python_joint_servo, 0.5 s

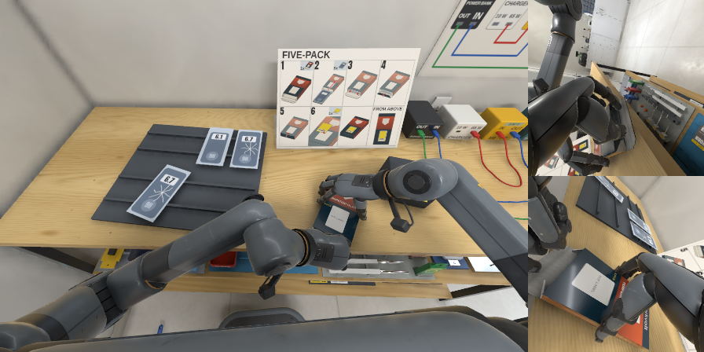R joints -17 56 6 124 -105 65 142, 393 -233 26, 6 -5 -100, 60 80 0, 96, tips 16 -16 121, 28 100 125, 6 100 125, -17 100 121. L joints 21 22 -57 124 -146 60 132, 285 -168 27, 51 -27 -82, 37 93 -7, 11, tips 16 -26 123, 26 -70 125, 6 -36 73, -12 -33 68. Torso joints 636. Base. Head -4 53. Camera 124 -5 533, 60 -4 -80, -7 -100 0
right.servo_j([-0.296, 0.970, 0.108, 2.163, -1.840, 1.142, 2.478])
right.gripper.move(0.096)
right.move_thumb(0.016, -0.016, 0.121)
right.move_index(0.028, 0.100, 0.125)
right.move_middle(0.006, 0.100, 0.125)
right.move_ring(-0.017, 0.100, 0.121)
left.servo_j([0.370, 0.384, -0.991, 2.168, -2.555, 1.050, 2.307])
left.gripper.move(0.011)
left.move_thumb(0.016, -0.026, 0.123)
left.move_index(0.026, -0.070, 0.125)
left.move_middle(0.006, -0.036, 0.073)
left.move_ring(-0.012, -0.033, 0.068)
torso.move(0.636)
base.move(0.000, 0.000, 0.000)
head.move(-0.073, 0.921)

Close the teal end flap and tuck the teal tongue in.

right.servo_j([-0.297, 0.967, 0.103, 2.161, -1.846, 1.137, 2.480])
right.gripper.move(0.084)
right.move_thumb(0.019, -0.005, 0.124)
right.move_index(0.028, 0.099, 0.125)
right.move_ring(-0.019, 0.098, 0.121)
left.servo_j([0.385, 0.392, -1.004, 2.186, -2.560, 1.074, 2.316])
left.gripper.move(0.012)
left.move_index(0.026, -0.071, 0.125)
left.move_ring(-0.013, -0.034, 0.067)
